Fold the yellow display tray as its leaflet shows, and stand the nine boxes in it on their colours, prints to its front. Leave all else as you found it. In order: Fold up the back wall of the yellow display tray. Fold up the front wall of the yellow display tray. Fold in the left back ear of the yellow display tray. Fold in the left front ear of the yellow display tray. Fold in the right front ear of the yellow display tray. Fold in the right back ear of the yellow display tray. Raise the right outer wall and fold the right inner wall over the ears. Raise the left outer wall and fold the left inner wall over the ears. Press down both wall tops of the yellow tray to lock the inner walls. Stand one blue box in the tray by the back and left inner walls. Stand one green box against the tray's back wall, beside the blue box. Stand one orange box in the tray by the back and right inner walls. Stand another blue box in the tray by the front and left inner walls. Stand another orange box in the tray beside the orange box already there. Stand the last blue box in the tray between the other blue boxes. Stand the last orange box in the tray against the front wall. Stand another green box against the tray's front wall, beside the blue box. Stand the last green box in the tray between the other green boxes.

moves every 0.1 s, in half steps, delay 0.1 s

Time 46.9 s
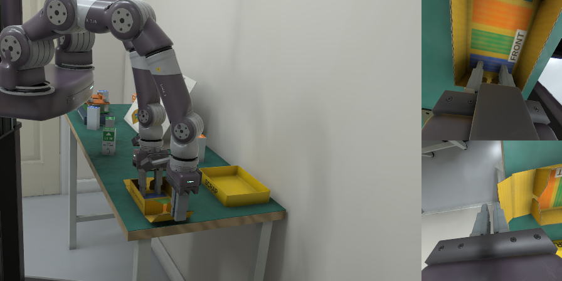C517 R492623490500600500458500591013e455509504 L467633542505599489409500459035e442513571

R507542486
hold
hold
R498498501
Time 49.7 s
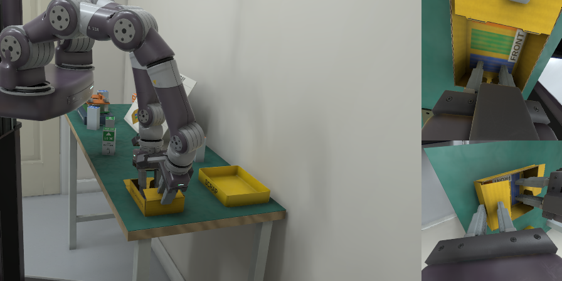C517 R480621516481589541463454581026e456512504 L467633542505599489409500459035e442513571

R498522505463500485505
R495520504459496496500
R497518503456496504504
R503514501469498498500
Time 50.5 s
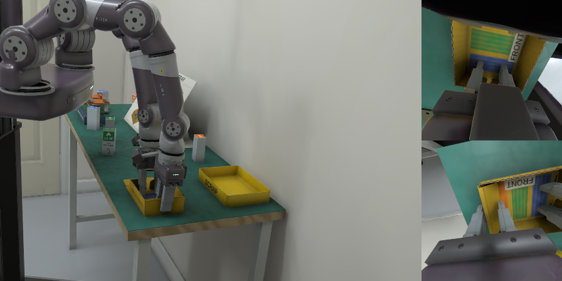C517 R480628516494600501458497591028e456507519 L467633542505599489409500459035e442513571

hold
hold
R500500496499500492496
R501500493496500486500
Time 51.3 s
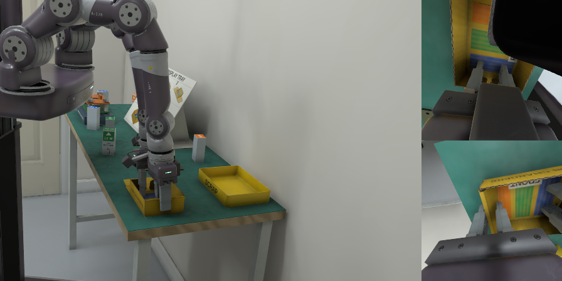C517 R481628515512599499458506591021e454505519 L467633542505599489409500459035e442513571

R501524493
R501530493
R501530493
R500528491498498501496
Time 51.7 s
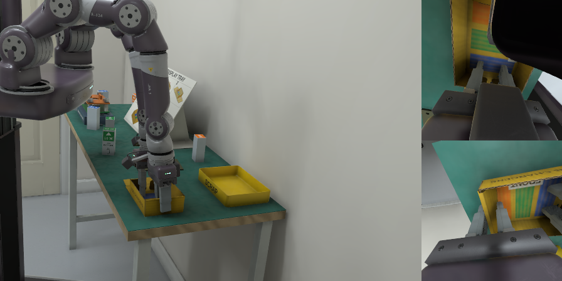C517 R481629515512599498459507591023e455506519 L467633542505599488409500459035e442514571

R500520491500500509500
R499510494501500517500
R502500495501500513496
hold
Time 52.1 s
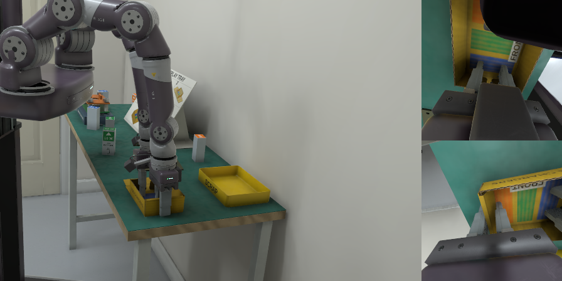C517 R480632515505600500458502591019e456509518 L467633542505599489409500459035e442513571

R501496497497500499496
hold
R500498500500498500496
hold
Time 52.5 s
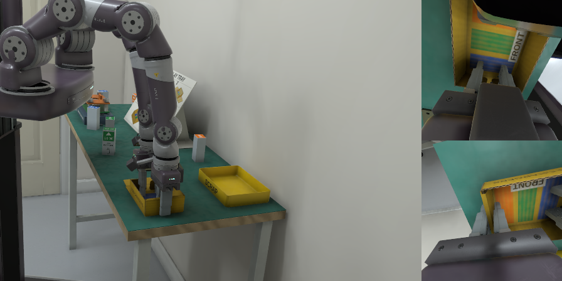C517 R481631514503600500458502591014e456509518 L467633542505599489409500459035e442513571

R498498501500500500497
hold
R498500501497500499497
R499500503
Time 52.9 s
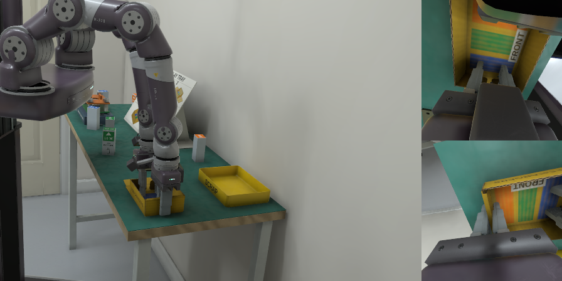C517 R481631514503600500458501591011e456509518 L467633542505599489409500459035e442513571

hold
hold
L498496501
L498474501
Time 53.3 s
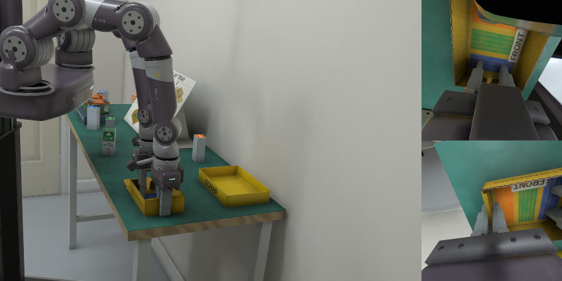C517 R481631514503600499458502591010e456509518 L467633542505599489409500459035e442513571

L498436501
L494410507500496500496
R496498502500500500500 L487428525502472504500
L480466544501446508496
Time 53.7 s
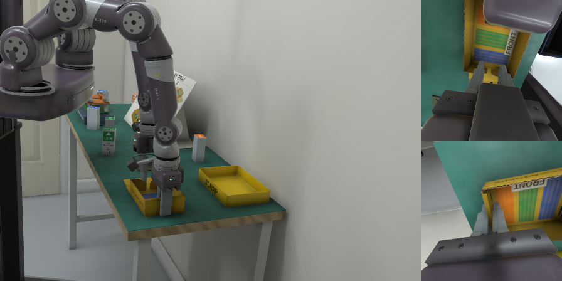C517 R481631514503600499458502591010e456508518 L466619543505599489410500456031e439503574

L475502557502426510500
L471522565502416510495
L469530568502414510500
L469530568504414509495
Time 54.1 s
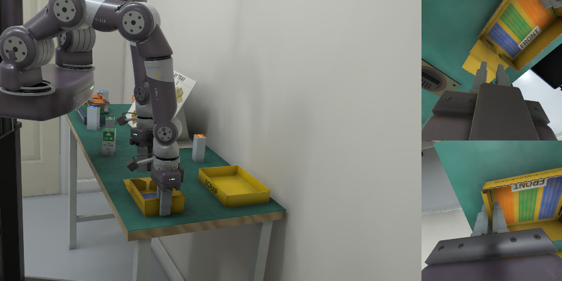C517 R481632514503600500458502591010e456509518 L461620555503600493448496415022e439498577

L470530566504414509500
L468530566505414507496
L468530566504414505500
L472530562504420505500
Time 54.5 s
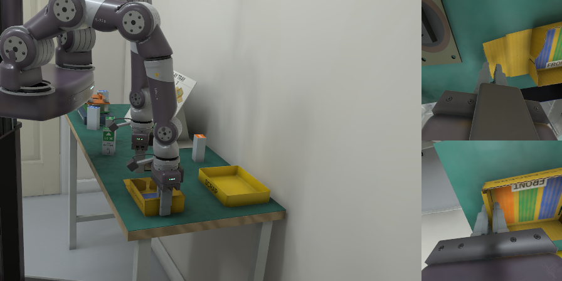C517 R481632514503600500458502591010e456509518 L455627569501600498511498401013e442500580

L481526541503450503500
L491522515
L496518502
L498516501
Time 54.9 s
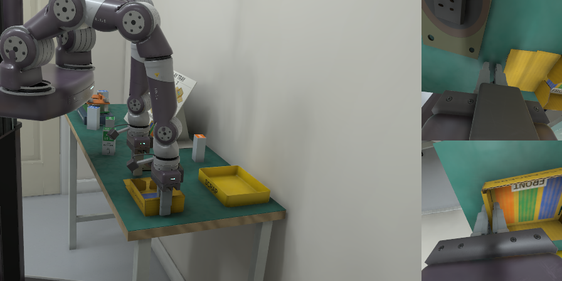C517 R481631514503600500458502591010e456509518 L452632576500600500541500409013e444505582

hold
hold
hold
R500502500 L500504491
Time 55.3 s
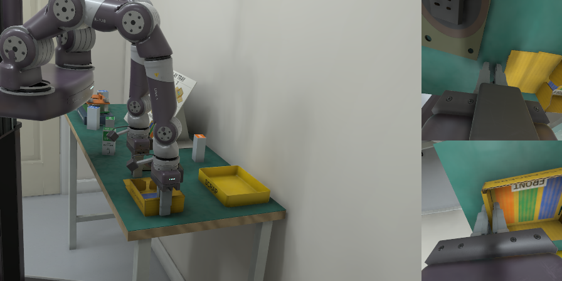C517 R481632514503600500458502591010e456509518 L452633576500600500541500409013e444506582

R500506500 L502502480
L505502476
L506502480
L506500484499498498500
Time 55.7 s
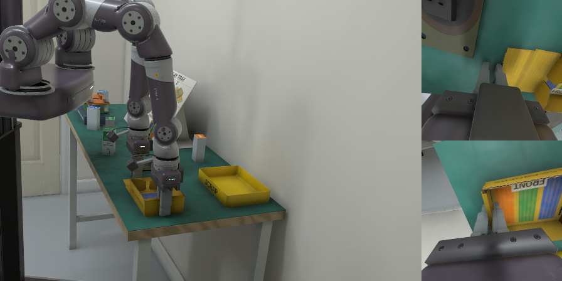C517 R481632514503600499458502591010e456509518 L452633574500600501540501408014e446506579

L504498489
L503492492
L505486491
L506478493
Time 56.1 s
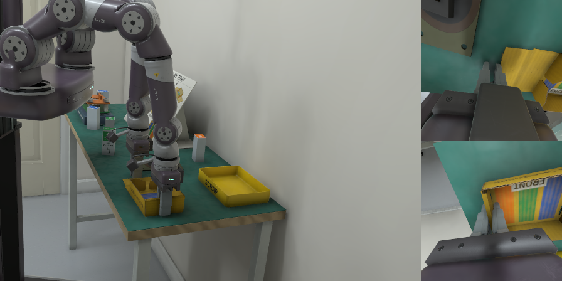C517 R481632514503600499458502591010e456509518 L452633573500600501541501409012e446506577

L508472492
L509466490
L508464488
L507468486
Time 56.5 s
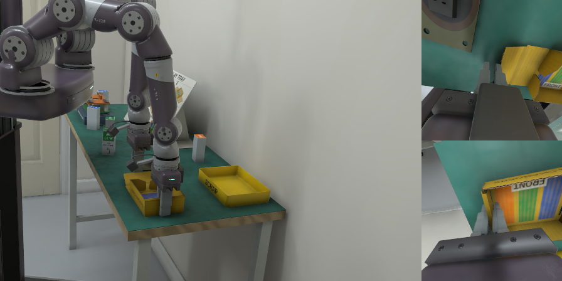C517 R481632514503600499458502591010e456509518 L453627571500600500541500409013e446501577

L506472484
L508474483
L509478481
R499506503 L501500497
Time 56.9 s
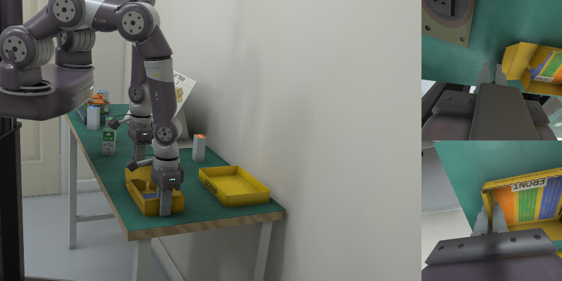C517 R481632514503600499458502591010e456509518 L454621569500600499541499409013e445495577

L490528522
L487550534
L488562532
L491546519
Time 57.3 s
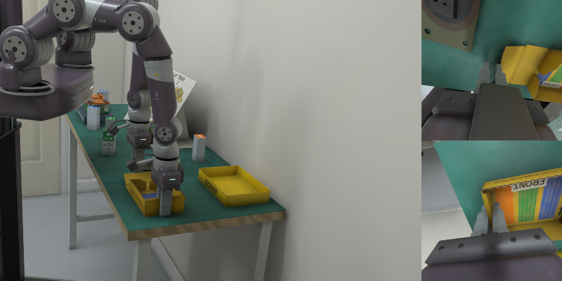C517 R481632514503600499458502591010e456509518 L452629573500600500541500409013e448500576

L495518509
hold
L498498501
hold
hold
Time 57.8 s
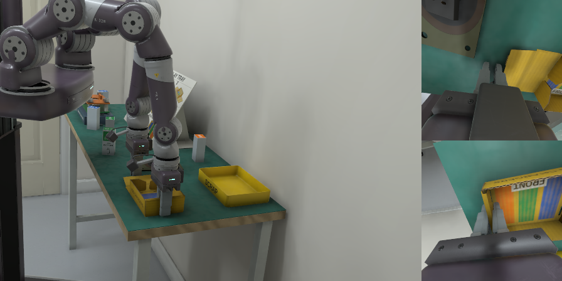C517 R481632514503600499458502591010e456509518 L451633574500600500541500409013e450506576

L502498495
L506494489
L505480487
L505466487
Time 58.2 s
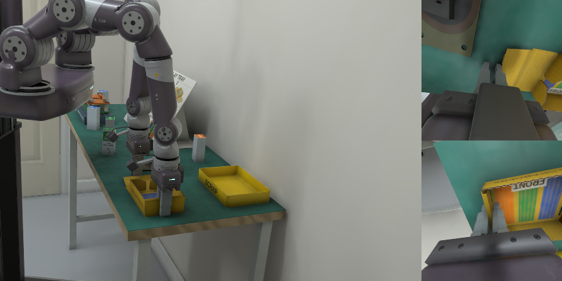C517 R481632514503600499458502591010e456509518 L452632573500600500541500409013e449505575

L506462484496500500500
L507466482492500497500
L510470478487500495500
L511474476482502495500
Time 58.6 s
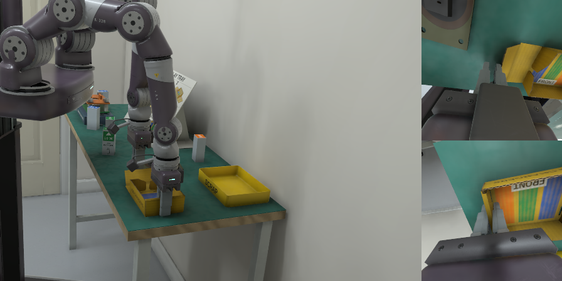C517 R481632514503600499458502591010e456509518 L454625569502600497541496409013e447499576

L513480470479502492500
L516486467478500490503
L517492464478500490503
L517496464476500489504
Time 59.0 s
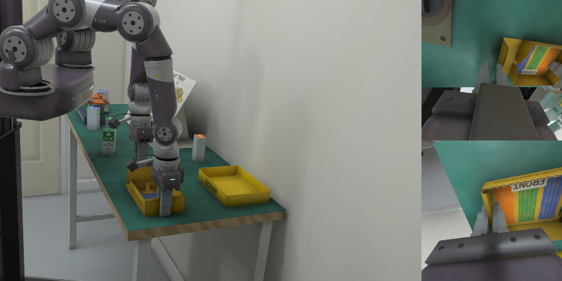C517 R481632514503600499458502591010e456509518 L457621562508598482540480410016e446495578

L517498464473500488500
L517500464473500488510
L515502465476500489500
L514504468480500489514
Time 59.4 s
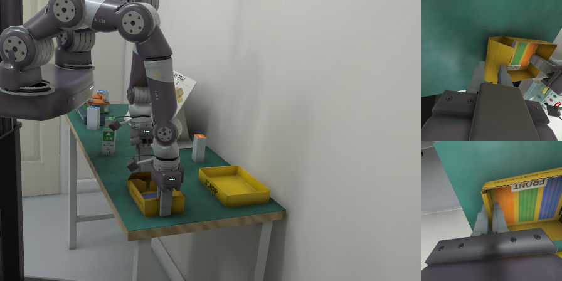C517 R481632514503600499458502591010e456509518 L460621555515593466538463415030e448498578

L512502468484498489500
L511500471492496491495
L509496476498496490500
L507496482503496492486
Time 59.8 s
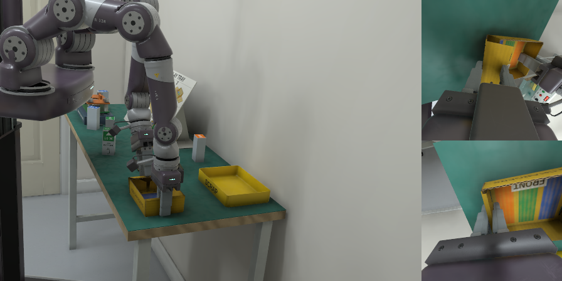C517 R481632514503600499458502591010e456509518 L464622547523587456536450421039e448502575

L504506489516496502500
L501516497530498509496
L500520500534500513500
L501522497536500517506
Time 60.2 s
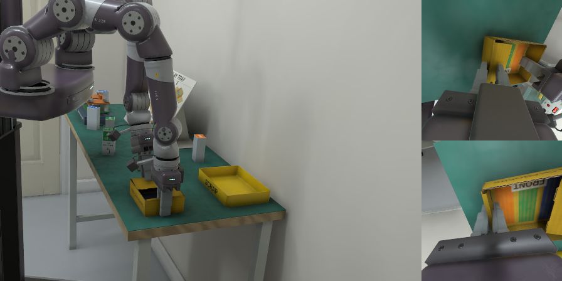C517 R481632514503600499458502591010e456509518 L465624545522593470538464415021e444501571

L501520497533500521500
L498518496527502523508
L499516503521502519500
L498514505515500513497
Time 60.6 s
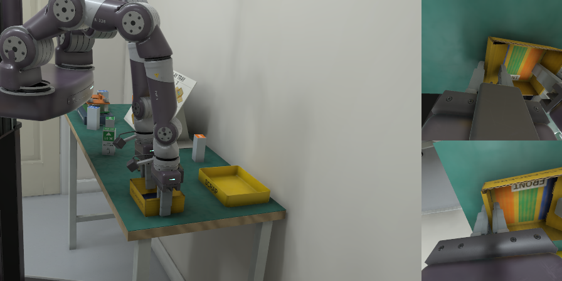C517 R481632514503600499458502591010e456509518 L465628544509599490541487409031e443505568

L496508511512500512500
L494504511513500514500
L497500508508500509500
hold
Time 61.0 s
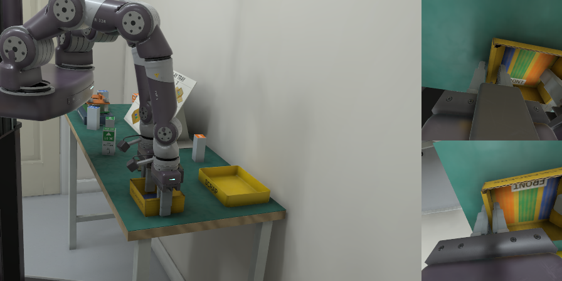C517 R481632514503600499458502591010e456509518 L464630545498600502541503409028e444509567

hold
L499500503502500499491
hold
hold
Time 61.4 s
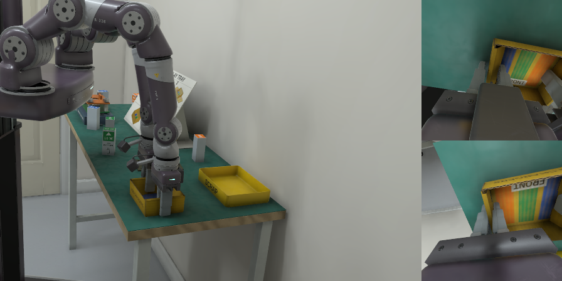C517 R481632514503600499458502591011e456509518 L464630545497600503541504409021e444510567

hold
hold
hold
L498500505504500500496
L497500508507500501500
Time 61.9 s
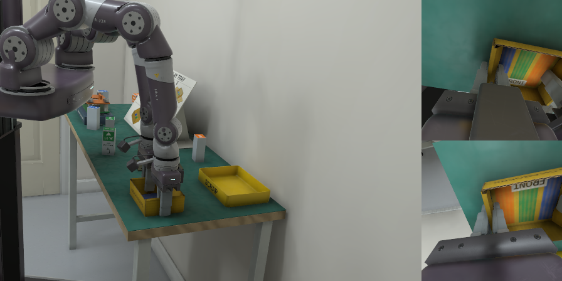C517 R481632514503600499458502591011e456509518 L464630545498600503541504409020e444510567

L495500509507500501506
hold
L496508506504500500506
L496514506504502500506
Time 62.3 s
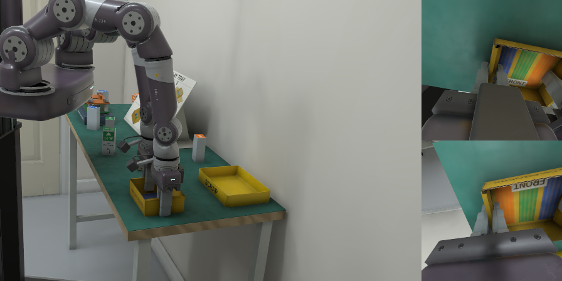C517 R481632514503600500458502591011e456509518 L464630546497600505541505409018e444510567

L496522506
L496528506503500501500
L497528508
L496524506
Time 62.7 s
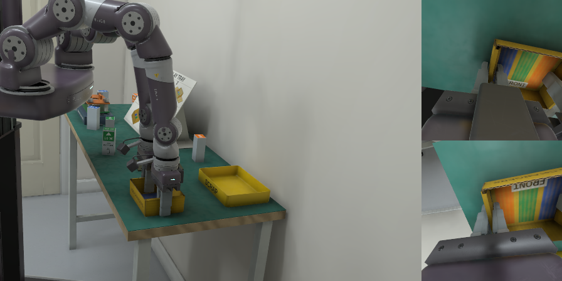C517 R481632514503600499458502591011e456509518 L464631546498600504542504409017e444511566

L497512503499502498506
R498504501 L497500503494502496506
R498498501 L497496503495502498506
R498492501500500500518 L497492503500500500515
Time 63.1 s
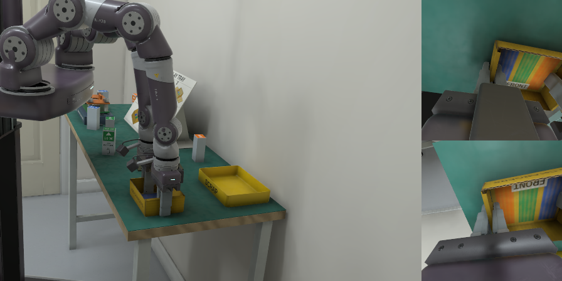C517 R481632514503600500458502591011e456509518 L464633546500600501541501409012e444512566

hold
hold
hold
hold
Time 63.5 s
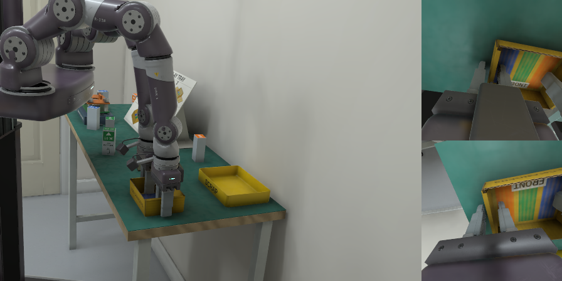C517 R481631514503600500458502591029e456508518 L464632546500600502541502409028e444511567

hold
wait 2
R499474503 L498474501
R499450503 L499452503
R499438503 L497440503
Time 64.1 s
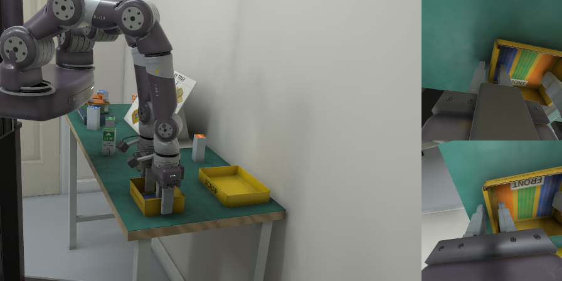C517 R481628514503600500458502591029e455506518 L464628546500600502541502409028e444509567

R498440501499500498497 L496442506
R506462489499500494500 L495462518503500503500
R514488477499500487500 L490488528506500504500
R512508482 L494508520
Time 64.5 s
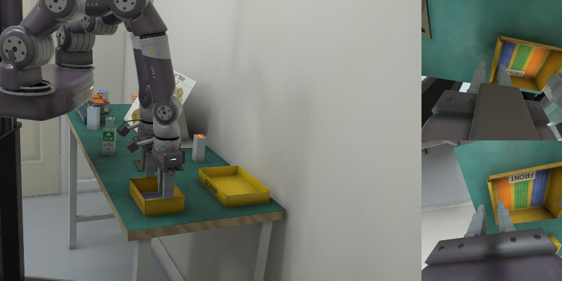C517 R482618512507600499458504591026e451497518 L463619549499600503541503409028e442499570

R502516495 L497516508503498501500
R498516501 L497516503
R497514503 L497514503
L497516503
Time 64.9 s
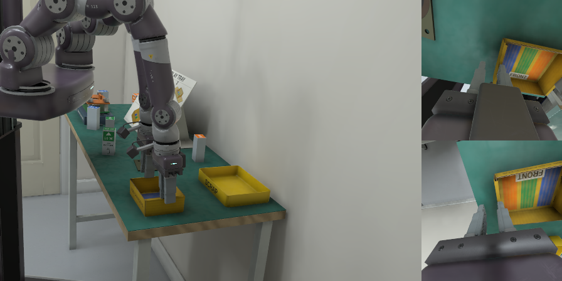C517 R483620511510600499458505591025e451498516 L463621550498600504542505409028e443501570

R498512501 L497512503
R498500501 L497500503
R497488503500500500497 L498488501503500501497
R491486515499500503500 L504486489499502498500
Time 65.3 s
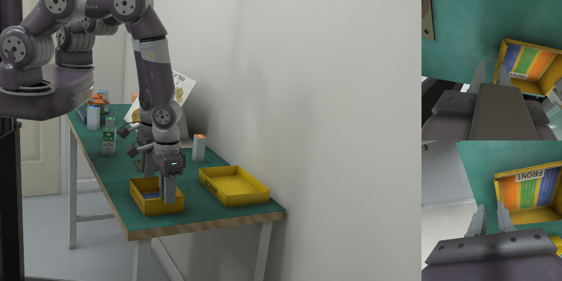C517 R483620511509600499458505591026e451499516 L463621550498600504542505409026e443501570

R483492527500500504497 L508494477497502497497
R488516523500500504497 L505518482
R495540509501500502497 L502540495500500500497
R501550502500500500497 L500550500
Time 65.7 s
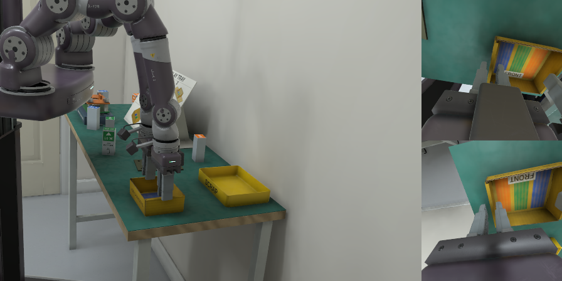C517 R481621515506600499458503591018e452498519 L464623547499600503541504409019e442502569

R500546500 L500546500499500498497
R496526502 L499528503
R496508502
hold
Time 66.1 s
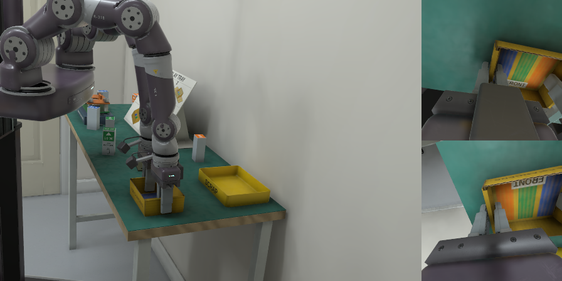C517 R481629514506600499458503591016e455506518 L465631547499600504541504409016e444510567

R499498503500500500497 L498498501500500500497
R499496503500500500497 L498498501500500500497
R499498503500500500497 L498498501500500500497
R498498501
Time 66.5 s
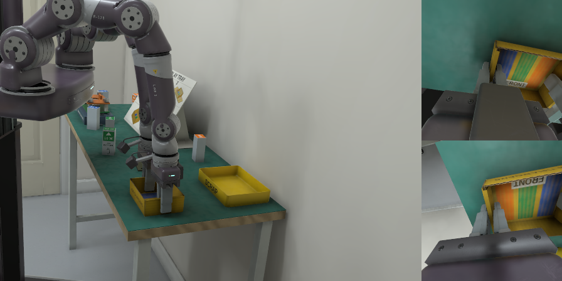C517 R481629514506600499458503591011e455506518 L465631547499600503541503409012e444510567

R498498501499500498497 L499500503500500500497
hold
R499500503
R499506503 L499506503501500502497
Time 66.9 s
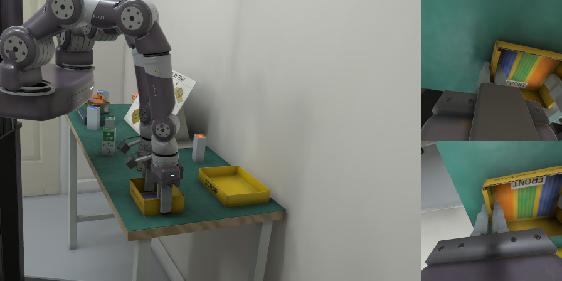C517 R481629514506600499458504591011e455506518 L465631547499600503541503409011e444510567

R499510503 L498510501
hold
R498508501501498502517 L498508501500500500517
hold
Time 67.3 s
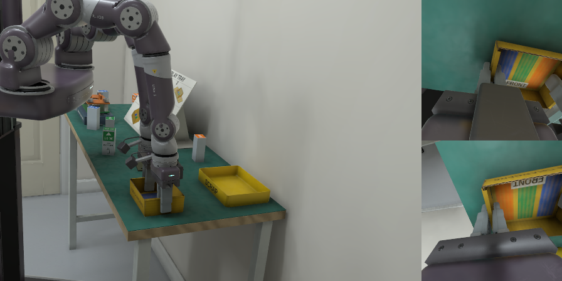C517 R481629514507600499458504591013e455507518 L465631547499600503541503409013e444511567

hold
R497496503499500498500
hold
hold
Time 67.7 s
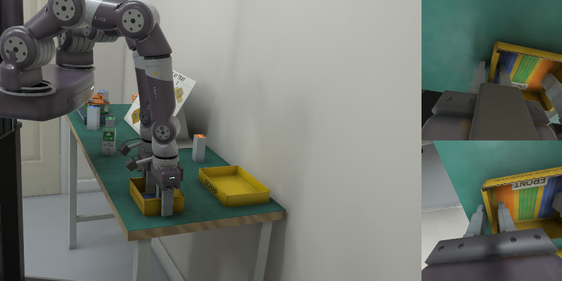C517 R481631514506600499458503591028e455508518 L465632547499600503541504409027e444511567

hold
hold
L499476503
L497454503
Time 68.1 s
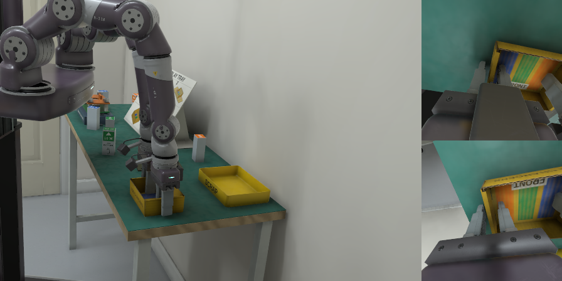C517 R481631514507600499458503591028e455507518 L465631547498600503541504409027e444511567

L498440501
L497442503
L492462517503500501500
L488488527
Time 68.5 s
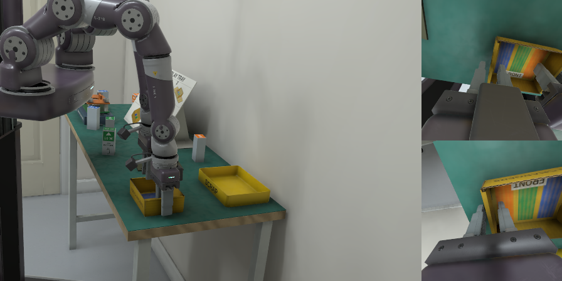C517 R481631514507600499458504591028e455507518 L464621547499600503541503409027e442501569

L492506521503502501500
L495516509
L498520501
L496520502
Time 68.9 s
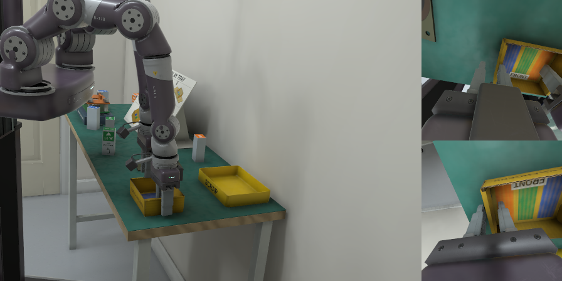C517 R481631514507600499458504591028e455507518 L463621550498600505540505409027e442500570

L495520504
hold
hold
hold
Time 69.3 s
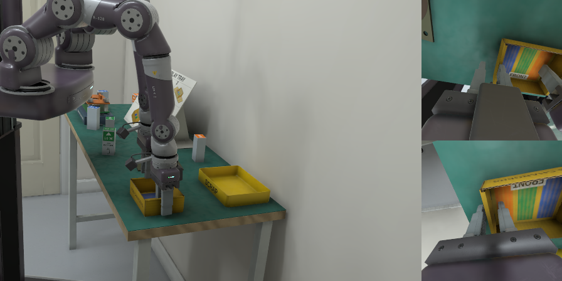C517 R481631515507600499458504591028e455508518 L463621550499600504540504408027e443501570

L495502504
L496488502503500501496
L503484488500500500500
L508492477497500499500
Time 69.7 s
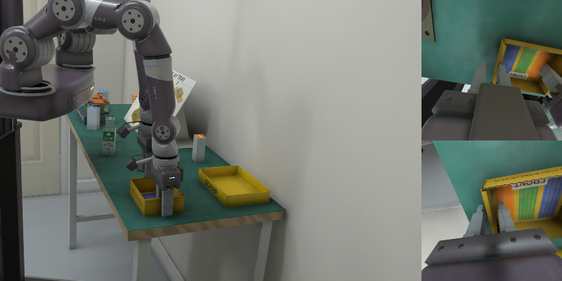C517 R481631514506600499458503591028e455508518 L463620550498600504540505409023e442500570

L506518484497500499496
L502540495
L500550500500500500497
L499546503
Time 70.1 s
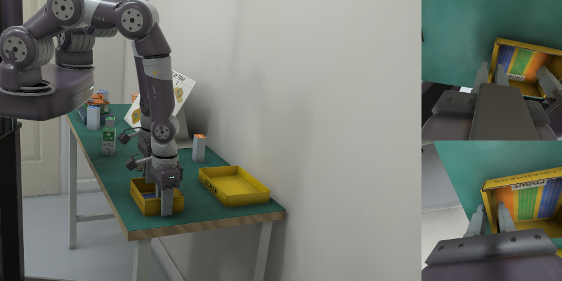C517 R481631514507600499458504591028e455507518 L464624547499600503540504408019e443504568

L499526503
L498508501
L496500502
L497498503499500498496
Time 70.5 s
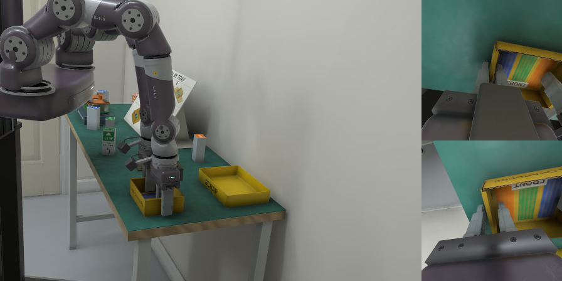C517 R481631514507600499458504591028e455507518 L465631547498600504540504408016e444510567

L499498503
L499498503500500500497
hold
L498500501500500500497
